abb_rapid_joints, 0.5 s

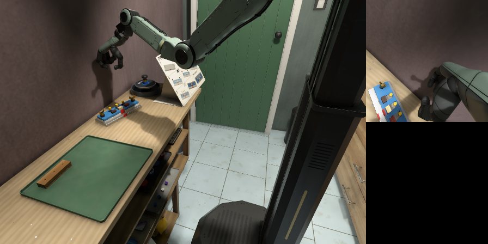R joints 17 40 74 16 -81 -26, 787 -141 227, 0 0 -100, 98 18 0, 16, tips 22 32 129, 23 81 130, 8 52 89, -13 49 80. Torso joints 745. Base. Camera 65 713 585, 32 -78 -54, -93 -37 -2
MoveAbsJ [17.2,39.8,74.1,16.5,-80.6,-25.5], vmax, fine, tool0;
g_MoveTo 15.6;
Set_thumb [22.4,32.0,128.7];
Set_index [23.1,81.1,130.2];
Set_middle [7.9,52.4,89.4];
Set_ring [-13.4,48.5,79.8];
Set_torso [745.5];
Set_base [0.0,0.0,0.0];

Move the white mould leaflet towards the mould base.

MoveAbsJ [19.1,39.5,76.1,16.2,-82.0,-26.3], vmax, fine, tool0;
g_MoveTo 18.3;
Set_thumb [22.4,30.9,128.7];
Set_index [23.1,83.1,130.2];
Set_middle [7.6,52.2,88.8];
Set_ring [-13.3,48.5,79.3];
